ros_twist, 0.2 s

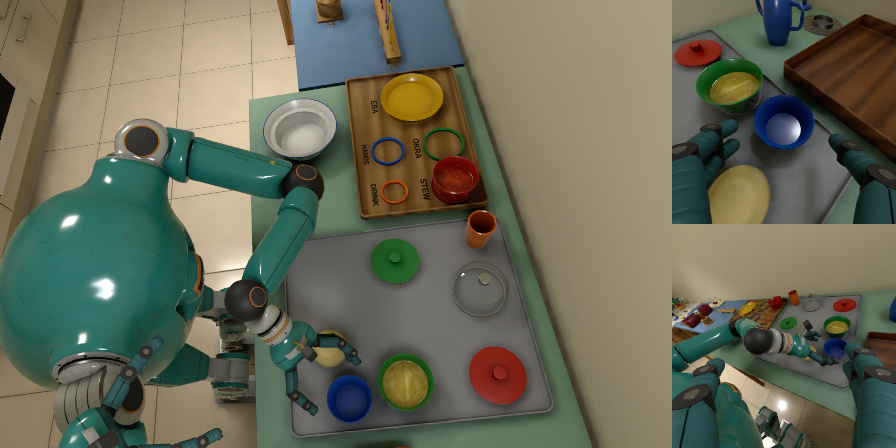R 244 -250 1125, 65 58 -50, 49 -82 -30, 126, tips 0 -75 146, 12 74 147, -12 74 147. L 427 -215 877, 51 -50 -70, -69 -72 1, 98, tips 0 58 146, 12 -57 146, -12 -57 146. Base. Camera 516 -348 1761, -6 46 -88, 99 -6 -10

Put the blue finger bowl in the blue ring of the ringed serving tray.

right_twist: {linear: {x: 0.000, y: 0.000, z: 0.000}, angular: {x: 0.00, y: 0.00, z: 0.00}}
right_gripper: {position: 0.126}
right_thumb: {thumb_x: 0.000, thumb_y: 0.000, thumb_z: 0.000}
right_index: {index_x: 0.000, index_y: 0.000, index_z: 0.000}
right_middle: {middle_x: 0.000, middle_y: 0.000, middle_z: 0.000}
left_twist: {linear: {x: 0.047, y: -0.044, z: -0.064}, angular: {x: 0.00, y: 0.00, z: 0.00}}
left_gripper: {position: 0.099}
left_thumb: {thumb_x: 0.000, thumb_y: 0.000, thumb_z: 0.000}
left_index: {index_x: 0.000, index_y: 0.000, index_z: 0.000}
left_middle: {middle_x: 0.000, middle_y: 0.000, middle_z: 0.000}
cmd_vel: {linear: {x: 0.000, y: 0.000}, angular: {z: 0.00}}
